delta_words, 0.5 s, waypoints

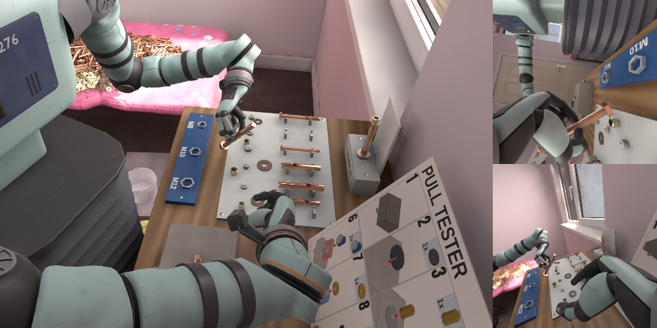R 25 492 377, -59 57 57, 70 0 71, 21, tips 13 16 104, 13 62 106, 5 37 62. L 5 586 630, 35 76 -55, 56 30 77, 2, tips 14 -28 91, 16 -46 92, 5 -38 53. Base. Camera 668, 3 72 69, 100 -4 0

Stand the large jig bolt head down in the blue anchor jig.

R right 0 close 1t500501500i500500500m500500500 L left 85 near 59 tipnear 12 cw 8 tipright 27 close 2t501493497i501507496m500500500 B500500500
